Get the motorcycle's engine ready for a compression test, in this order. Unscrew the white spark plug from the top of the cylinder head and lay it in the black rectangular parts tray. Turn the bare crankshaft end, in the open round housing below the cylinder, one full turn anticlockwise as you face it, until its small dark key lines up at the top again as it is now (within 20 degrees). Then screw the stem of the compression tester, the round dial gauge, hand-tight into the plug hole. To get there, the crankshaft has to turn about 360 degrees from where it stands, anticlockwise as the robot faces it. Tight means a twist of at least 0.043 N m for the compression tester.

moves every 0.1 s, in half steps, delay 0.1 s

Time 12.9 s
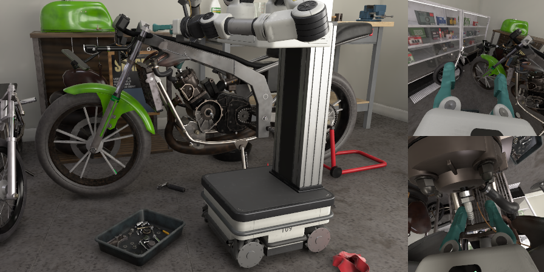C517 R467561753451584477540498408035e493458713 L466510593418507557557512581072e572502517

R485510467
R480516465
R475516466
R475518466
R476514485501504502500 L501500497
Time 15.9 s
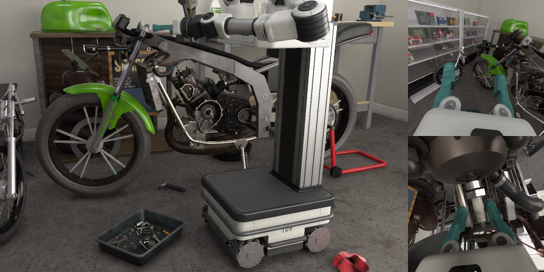C517 R457563758447584487529504404033e491462712 L466510592418507557557512581072e572502517

R521482525506506501500
R530480524 L502498503
R535478525
R541478526
R534484511497492499500
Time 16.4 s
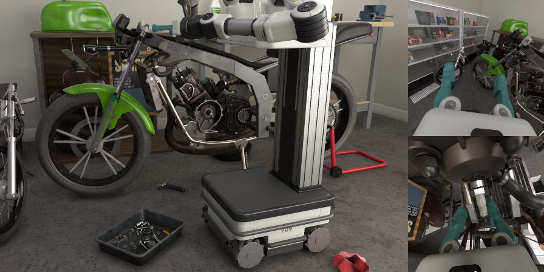C517 R461560760446584492524506403035e492459712 L466510592418507557557512581072e572502517

R525494486491482497500
R514502474490478495500
R506500477
hold
hold
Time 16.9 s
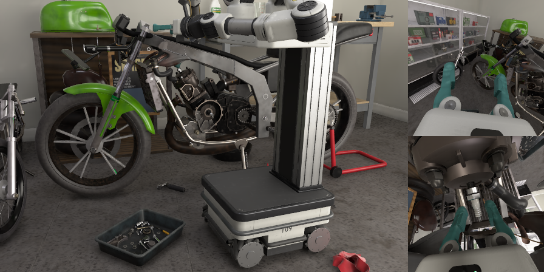C517 R465560757449584482533500406032e493458713 L466510593418507557558512581072e572502517

hold
hold
R502498499 L502498499
hold
R501498497
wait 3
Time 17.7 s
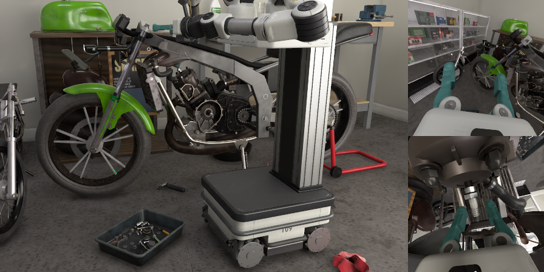C517 R464560756449584482534500406032e492458712 L466510593418507557557512581072e572502517

R511496481494488499500
R519494464491480497500
R512498463491482497500
R495506474
R485512474
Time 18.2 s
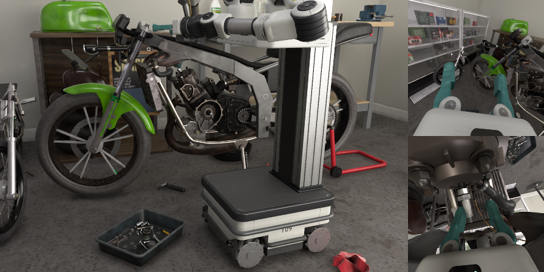C517 R466559752452584474542496409035e492458712 L466510593418507557557512581072e572502517

R481514474
R478518474e496512501 L501500497
R478518474
R485512477
hold
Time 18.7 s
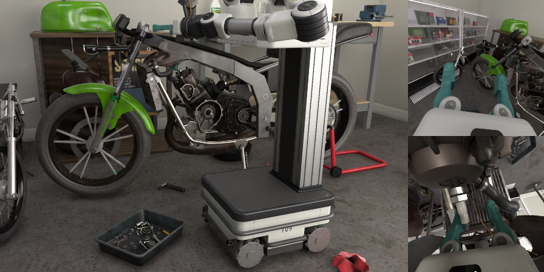C517 R461562750452584473543496410034e491460711 L466510593418507557557512581072e572502517

L502498496
hold
hold
R502498499
R501498504501502502500
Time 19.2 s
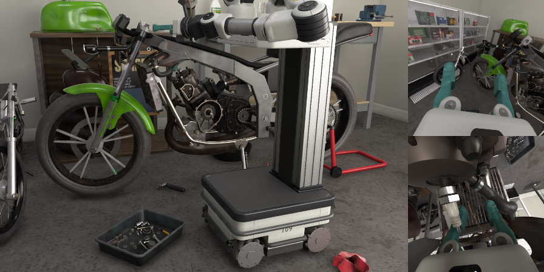C517 R460563748453584472543495410032e490460711 L466510592418507557557512581072e572502517

R495498525507512503500 L502498499
R492496546512520504500
R503498546509516503500
R515502526504508502500
R525506512
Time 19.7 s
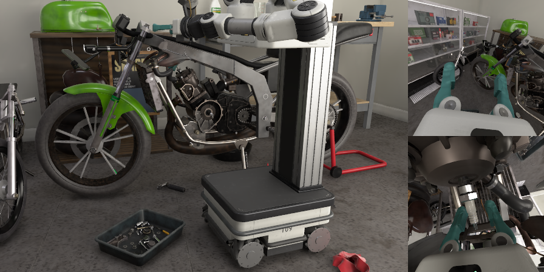C517 R460563755449584481535500406032e491461712 L466510593418507557557512581072e572502517

R527506509 L502500499
R527504509
R524504508
R515502505
hold
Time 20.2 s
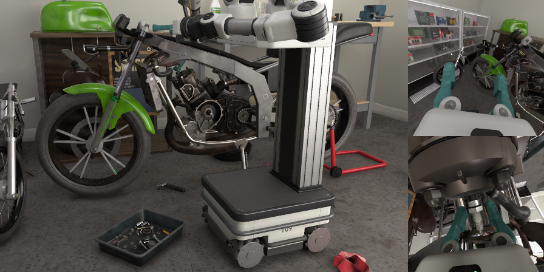C517 R466565757449584482534501406032e493462714 L466510593418507557557512581072e572502517

hold
R502498499500500500468
hold
hold
hold
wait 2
